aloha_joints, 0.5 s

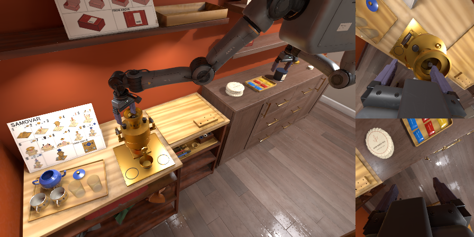R joints -15 6 -5 120 25 -97 -14, 367 -270 1149, 16 -1 -99, -7 -100 0, 94. L joints 8 33 75 53 -8 -87 -27, 174 804 1106, 1 -1 -100, 68 -74 1, 88. Torso joints 783. Base. Camera -565 763 1732, 71 -22 -67, -28 -96 3
[0.145, 0.582, 1.317, 0.924, -0.144, -1.527, -0.471, 0.94, -0.260, 0.100, -0.084, 2.100, 0.437, -1.686, -0.250, 1.00, 0.783, 0.000, 0.000, 0.000]

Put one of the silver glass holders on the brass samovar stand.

[0.208, 0.508, 1.254, 1.088, -0.150, -1.575, -0.443, 0.94, -0.260, 0.100, -0.084, 2.100, 0.437, -1.686, -0.251, 1.00, 0.783, 0.000, 0.000, 0.000]
